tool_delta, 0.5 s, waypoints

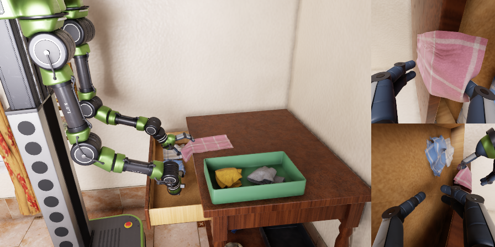R -74 851 1114, 15 47 87, 8 -88 46, 30, tips 0 -24 146, 12 23 146, -12 23 147. L -22 776 1322, 92 36 15, -35 93 -5, 68, tips 0 43 146, 12 -42 146, -12 -42 146. Base. Camera 1542, -2 43 90, 100 5 0

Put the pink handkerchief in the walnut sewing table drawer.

R500500500500500500501t500500500i500500500m500500500 L500497478500500499484t500491500i500508500m500508500
